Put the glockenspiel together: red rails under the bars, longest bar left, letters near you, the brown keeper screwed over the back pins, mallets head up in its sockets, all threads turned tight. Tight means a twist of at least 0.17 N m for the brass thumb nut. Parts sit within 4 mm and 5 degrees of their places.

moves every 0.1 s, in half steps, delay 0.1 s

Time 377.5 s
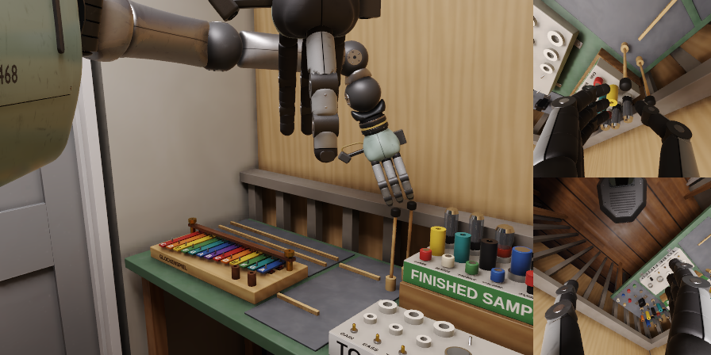C513 R511515365500600500499500600126t500425645i523574647m500574647r477574647e491426293 L570573511533594495517499598036t500527645i523474647m500474646r477474647e475491502

hold
L496508501
L494520502499498498500
L493532504
L494538505
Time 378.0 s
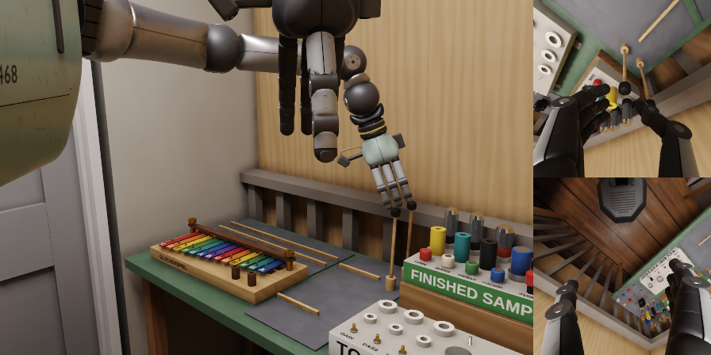C513 R511515365500600500499500600126t500425645i523574647m500574647r477574647e491426293 L569577512533594495517500599036t500527645i523474647m500474646r477474647e474493502

L496530501
L496518498
L497508497
L496504498
hold
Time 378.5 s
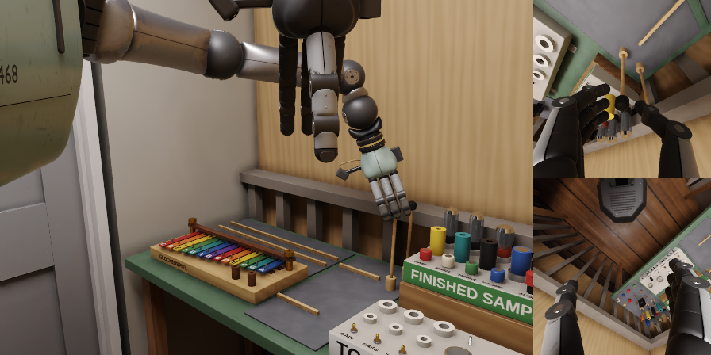C513 R511515365500600500499500600126t500425645i523574647m500574647r477574647e491426293 L569583513533594495517499599036t500527645i523474647m500474646r477474647e475495501

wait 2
Lt500496500i500504500m500503500r500504500
Lt500495500i500505500m500507500r500505500
Lt500495500i500505500m500510500r500505500
Lt500495500i500505500m500505500r500505500
Lt500495500i500505500m500505500r500505500
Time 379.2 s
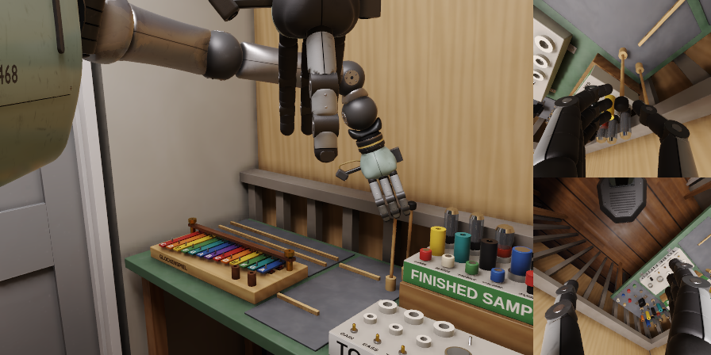C513 R511515365500600500499500600126t500425645i523574647m500574647r477574647e491426293 L569583513533594495517499599026t500524645i523478647m500480647r477478647e475495501

Lt500495500i500505500r500505500
Lt500497499i500502499r500502499
Lt500497499m500502499
Lt500497499i500501500m500504499r500501500
Li500501500r500501500
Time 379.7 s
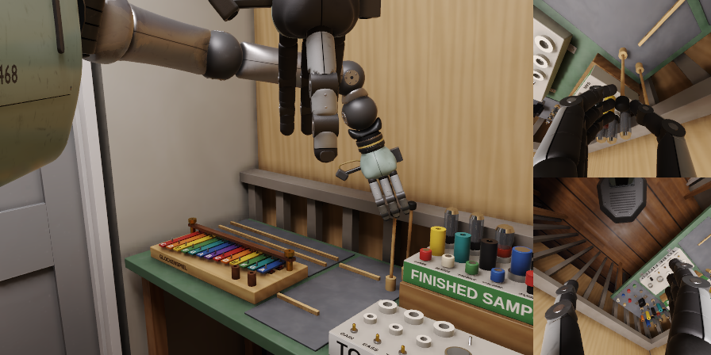C513 R511515365500600500499500600126t500425645i523574647m500574647r477574647e491426293 L569583513533594495517499599019t500519645i523484646m500483647r477483646e475495501

hold
hold
L497486497
L497472497
L497462497
L500454497
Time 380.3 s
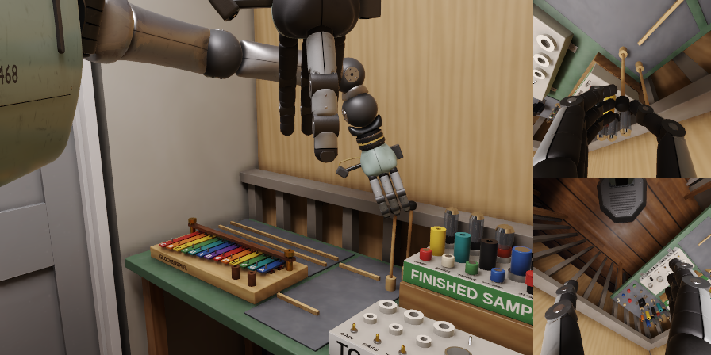C513 R511515365500600500499500600126t500425645i523574647m500574647r477574647e491426293 L569581513533594495517500599018t500519645i523484646m500483647r477484646e474494502

L497440497
L493430498
L467430501498500501500
L439438505497500503500
L413462508494500502500
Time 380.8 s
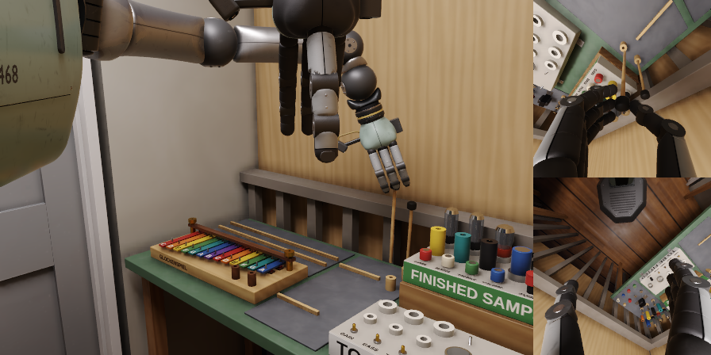C513 R512515364500600500499500600126t500425645i523574647m500574647r477574647e491426293 L567565513533594495516500599018t500519645i523484646m500483647r477484646e471488505

L401488510491500502500
L397498511493500504500
L394502511493500504500
L397502508490502503500
L397500508490502503500
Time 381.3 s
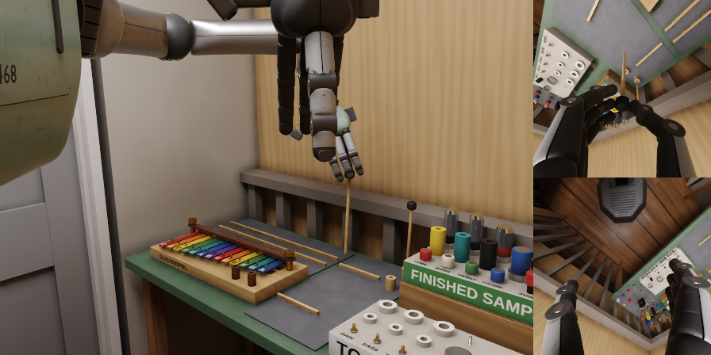C513 R511515365500600500499500600126t500425645i523574647m500574647r477574647e491426293 L541561516531595489516506599018t500519645i523484646m500483647r477484646e446485515

L394498511493500504500
L394500511493500504500
L394500511493500504500e418482502
L397500511491500502500e418484496
L406506509491500502500e433486491
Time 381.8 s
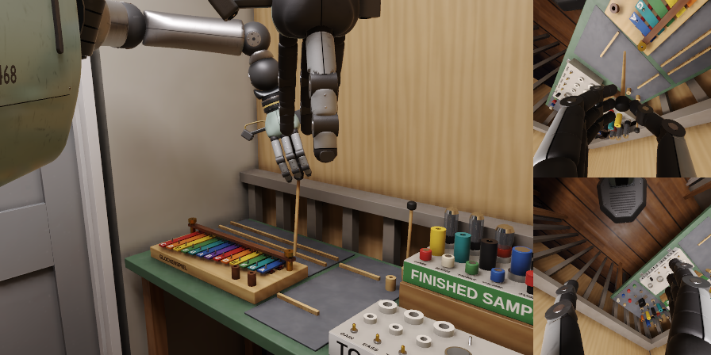C513 R511515365500600500499500600126t500425645i523574647m500574647r477574647e491426293 L512561520528594482516514598018t500519645i523484646m500483647r477484646e421478518

L417512507494500502500e443486491
L450518503
L479518500498502501500
L496512498
L499506498
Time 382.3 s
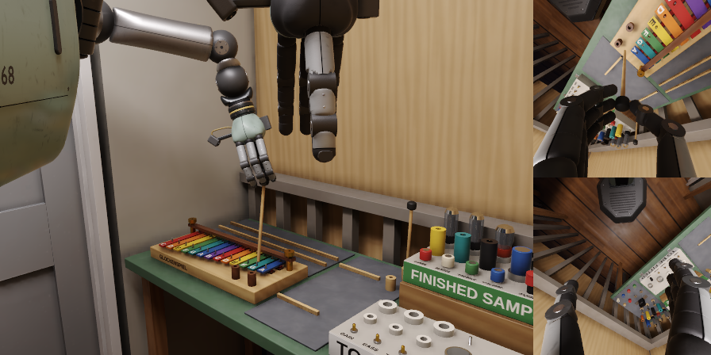C513 R511515365500600500499500600126t500425645i523574647m500574647r477574647e491426293 L495565521527594478516519597018t500519645i523484646m500483647r477484646e408475516

hold
L496498498
hold
hold
hold
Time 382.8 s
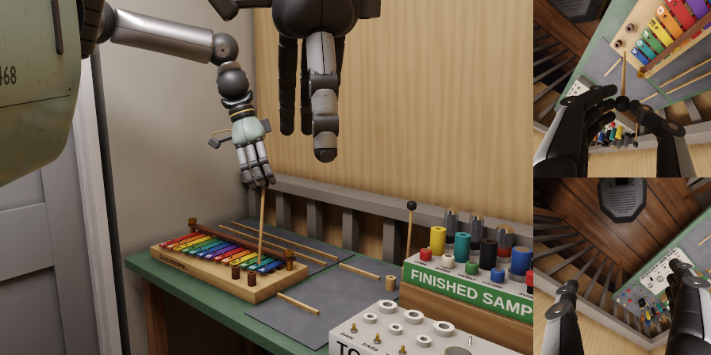C513 R511515365500600500499500600126t500425645i523574647m500574647r477574647e491426293 L495566521527594477516519597018t500519645i523484646m500483647r477484646e408475516

hold
hold
L494500492
L490500488
L489500483
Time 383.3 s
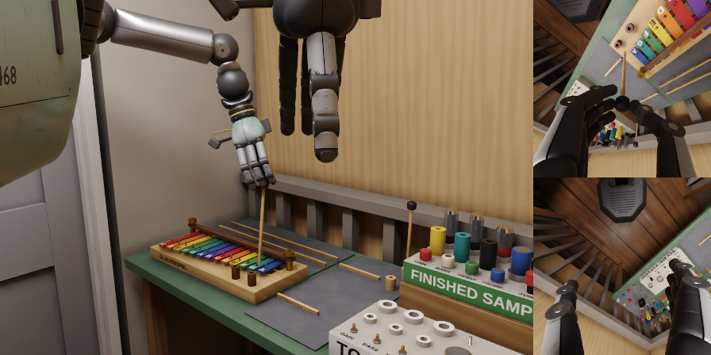C513 R511515365500600500499500600126t500425645i523574647m500574647r477574647e491426293 L495566521527594477516519597018t500519645i523484646m500483647r477484646e408475516

L486502480
L483504477
L486502478
L490502482
L491502489
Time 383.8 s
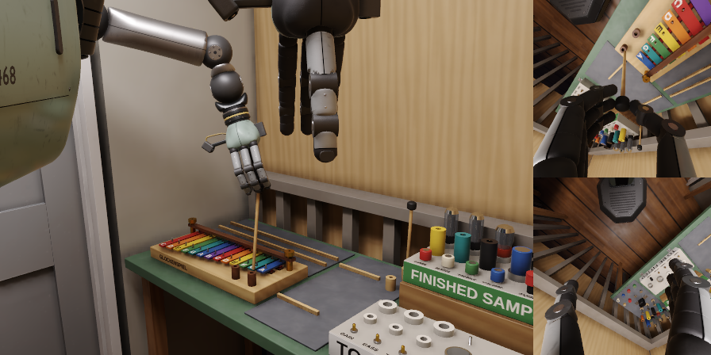C513 R511515365500600500499500600126t500425645i523574647m500574647r477574647e491426293 L492567516527594477516519597018t500519645i523484646m500483647r477484646e405474515

L494500492
hold
hold
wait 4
L496496498
L496496501
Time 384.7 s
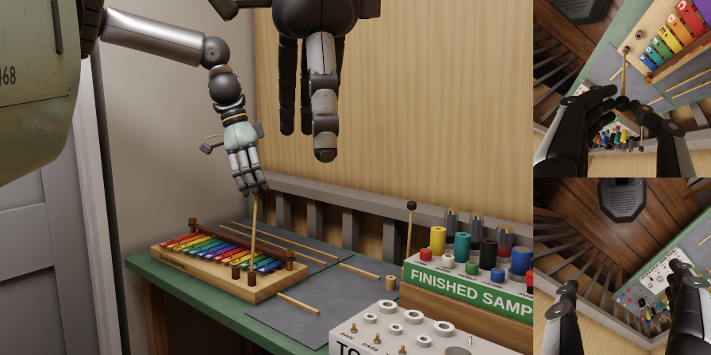C513 R511515365500600500499500600126t500425645i523574647m500574647r477574647e491426293 L491568515527594477516519597018t500519645i523484646m500483647r477484646e404474515

L496498501
L499500498
L499502496
L499504496
L499504498
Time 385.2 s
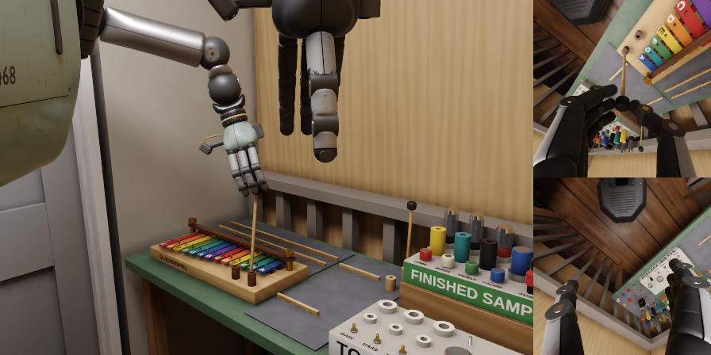C513 R511515365500600500499500600126t500425645i523574647m500574647r477574647e491426293 L491568515527594477516519597018t500519645i523484646m500483647r477484646e404474515

L499504498
L497502497
L497502497
hold
hold
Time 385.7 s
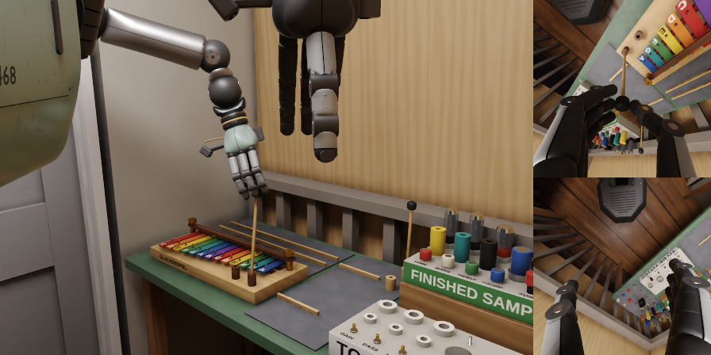C513 R511515365500600500499500600126t500425645i523574647m500574647r477574647e491426293 L491570515527594477516519597018t500519645i523484646m500483647r477484646e404474515

hold
hold
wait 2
L497500487507498499500
L493502477513498497500
L486504465519500495500
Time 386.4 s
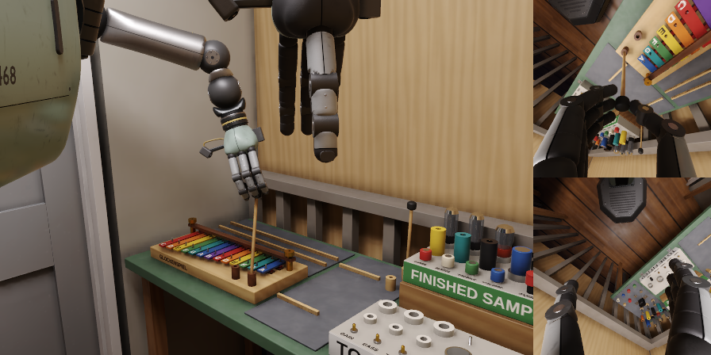C513 R511515365500600500499500600126t500425645i523574647m500574647r477574647e491426293 L491570514527594479516517597018t500519645i523484646m500483647r477484646e404474515

R496498495 L479508460521500490500e463498490
L481512469516500491500
L488514479510500494500
L495516491
L497514497
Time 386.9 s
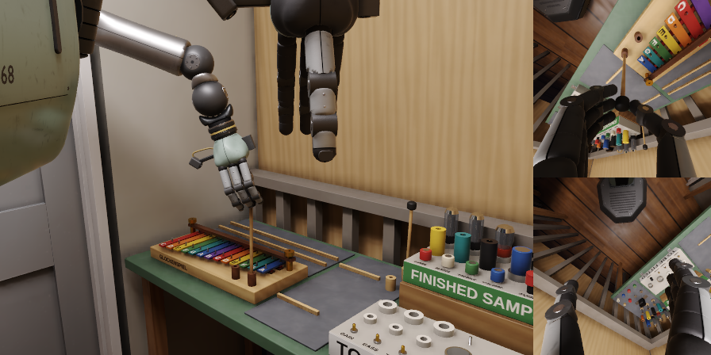C513 R511515364500600500499500600126t500425645i523574647m500574647r477574647e491426293 L487574507533594494516501599018t500519645i523484646m500483647r477484646e397473513

L499508498
hold
hold
hold
hold
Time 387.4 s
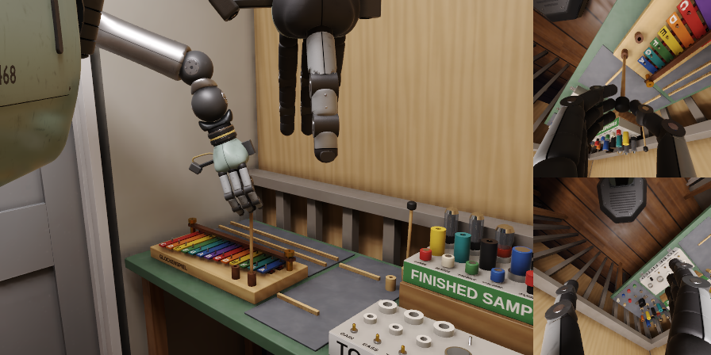C513 R511515364500600500499500600126t500425645i523574647m500574647r477574647e491426293 L488576507533594494516501599018t500519645i523484646m500483647r477484646e398473513

L499500498
L499500498
hold
Lt500498500
Lt500499500m500501500
Lt500501500m500499500
Li500499500r500499500
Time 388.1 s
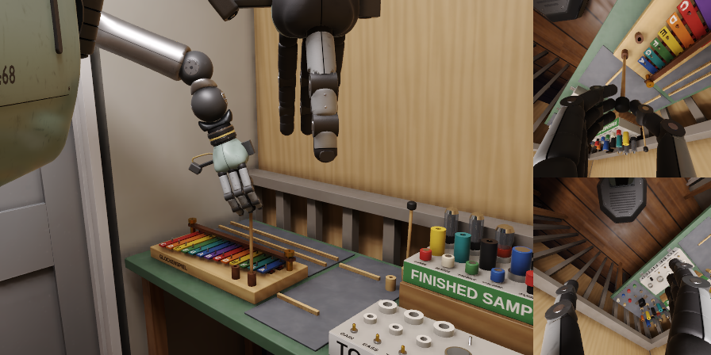C513 R511515364500600500499500600126t500425645i523574647m500574647r477574647e491426293 L487576507533594494516501599019t500519645i523484646m500483647r477484646e398473513

Lt500501500i500498500m500499500r500498500
Lt500502500m500499500
Lt500503500i500496500m500497500r500496500
Lt500506500i500493500m500494500r500494500
Lt500505500r500494500
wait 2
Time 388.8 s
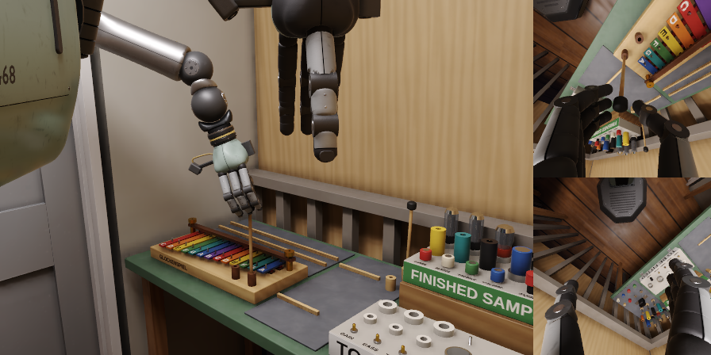C513 R511515364500600500499500600126t500425645i523574647m500574647r477574647e491426293 L488576507533594494516501599031t500525645i523477646m500477647r477477646e398473513

hold
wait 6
L495496494t500496500i500503501m500505500r500503501
L494496490501500502500t500495500i500504501m500506500r500504501
L494496492t500495500i500505500r500505500
Lt500498499i500502499m500502499r500502499
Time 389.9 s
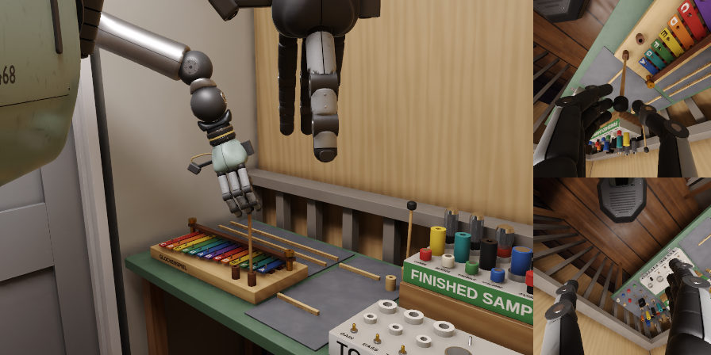C513 R511515364500600500499500600126t500425645i523574647m500574647r477574647e491426293 L487576506532595494516501599025t500523645i523479647m500480647r477478647e398473513

L497498497t500497499i500502499m500502499r500502499
Lt500499500
Lt500498500m500502500
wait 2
Li500501500r500501500
L498498501
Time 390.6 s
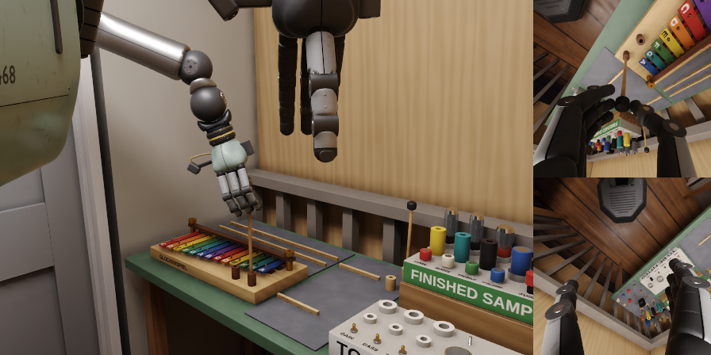C513 R511515364500600500499500600126t500425645i523574647m500574647r477574647e491426293 L487576506532595494516500599020t500520645i523481646m500483647r477481646e398473513

L498498504
L498498504
L498498504
hold
hold
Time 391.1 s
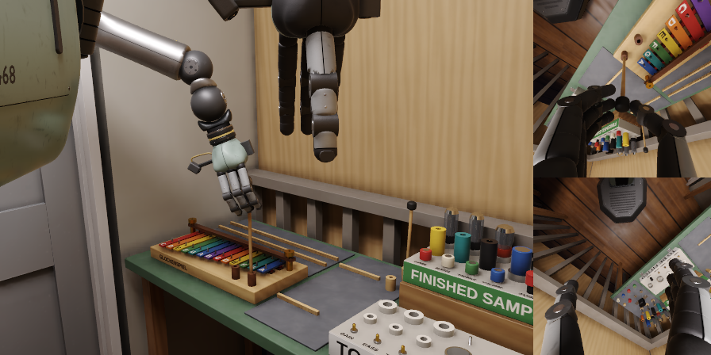C513 R511515364500600500499500600126t500425645i523574647m500574647r477574647e491426293 L487576507532595494516500599020t500520645i523482646m500483647r477482646e398473513

hold
hold
Lt500499500m500501500
Lt500501500i500499500m500499500r500499500
hold
Lt500502500i500498500m500498500r500498500
Lt500502500i500498500m500498500r500498500
Lt500505500i500495500m500494500r500495500
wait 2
Lt500502500
hold
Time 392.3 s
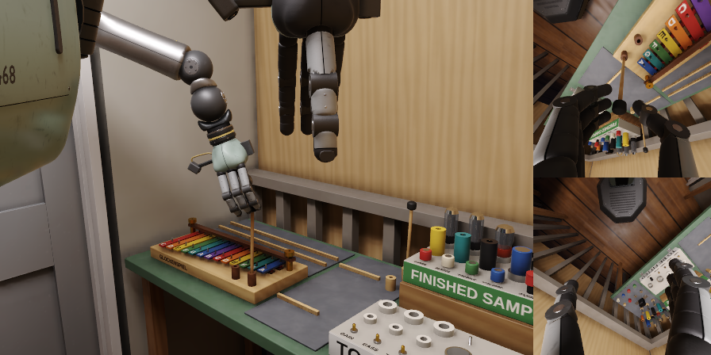C513 R511515364500600500499500600126t500425645i523574647m500574647r477574647e491426293 L487576507532595494516500599031t500525645i523476646m500476647r477476646e398473513

hold
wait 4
L502498496t500497500i500503500m500504500r500503500
L506498492t500495500i500504500m500505500r500504500
L508498491503500500500m500505500
L506498492t500496500i500504500m500504500r500504500
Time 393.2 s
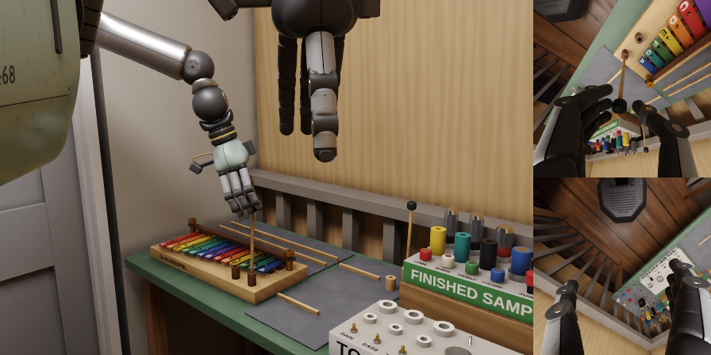C513 R511515364500600500499500600126t500425645i523574647m500574647r477574647e491426293 L488576506532595495516500599025t500522645i523479646m500480647r477479646e399474514

L503498495i500501500m500501499r500501500
Lt500499500m500501500
L497498497
Lt500499500m500501500r500501500
hold
Lr500500501
Lt500498500i500501500m500501500
hold
Lr500501499
Li500501500m500502499
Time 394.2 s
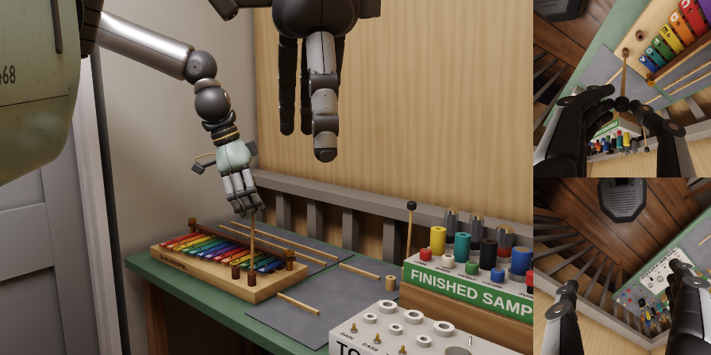C513 R511515364500600500499500600126t500425645i523574647m500574647r477574647e491426293 L489576506532595495516499599019t500519645i523481646m500482647r477480647e400474514

L497496500
L494496502m500502500
L490498503t500498499
L488498505
L490498503
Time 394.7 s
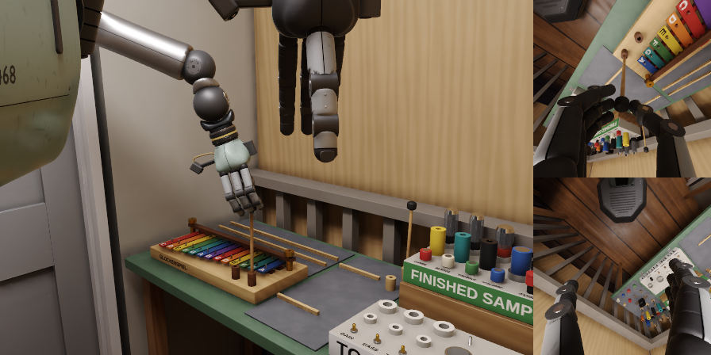C513 R511515364500600500499500600126t500425645i523574647m500574647r477574647e491426293 L488576507532595495516499599019t500519645i523482646m500482647r477481646e398473513

L494498502t500499500
hold
L497498500
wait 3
Lm500501500
Lt500500499m500501500
Lt500501500i500499500m500499500r500499500
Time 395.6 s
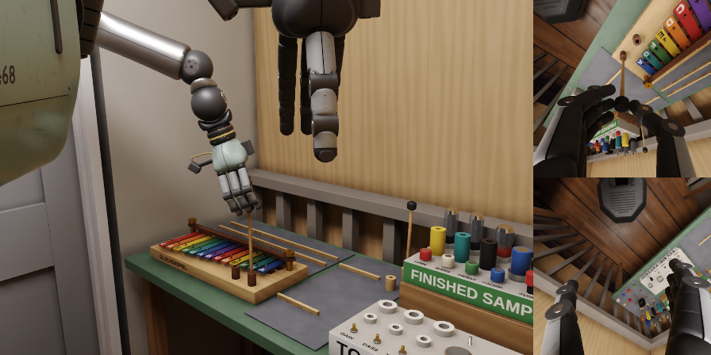C513 R511515364500600500499500600126t500425645i523574647m500574647r477574647e491426293 L487576507532595495516499599020t500519645i523481646m500481647r477481646e398473513

hold
Lt500502500i500498500m500498500r500498500
Lt500502500i500498500m500498500r500498500
Lt500506500i500494500m500494500r500494500
Lt500506500i500495500r500495500
Li500497500r500497500
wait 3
